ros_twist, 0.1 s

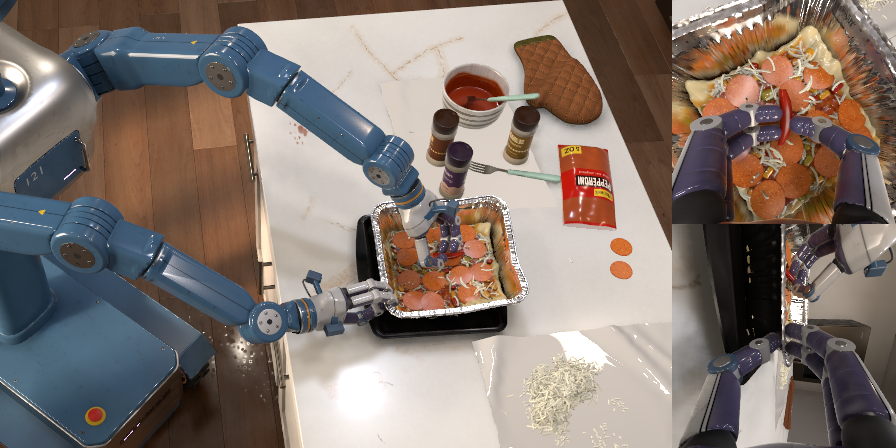R 791 188 972, 54 82 -20, 11 17 98, 3, tips 0 -12 144, 12 9 146, -12 9 147. L 825 340 965, 59 9 -80, 15 -99 0, 7, tips 0 14 129, 12 -10 130, -12 -10 130. Camera 1214 -683 2479, -32 51 -80, 81 58 5

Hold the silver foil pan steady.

right_twist: {linear: {x: 0.000, y: 0.000, z: 0.000}, angular: {x: 0.00, y: 0.00, z: 0.00}}
right_gripper: {position: 0.000}
right_thumb: {thumb_x: 0.000, thumb_y: 0.000, thumb_z: 0.000}
right_index: {index_x: 0.000, index_y: 0.000, index_z: 0.000}
right_middle: {middle_x: 0.000, middle_y: 0.000, middle_z: 0.000}
left_twist: {linear: {x: 0.004, y: -0.007, z: -0.011}, angular: {x: 0.00, y: 0.00, z: 0.00}}
left_gripper: {position: 0.000}
left_thumb: {thumb_x: 0.000, thumb_y: 0.000, thumb_z: 0.000}
left_index: {index_x: 0.000, index_y: 0.000, index_z: 0.000}
left_middle: {middle_x: 0.000, middle_y: 0.000, middle_z: 0.000}
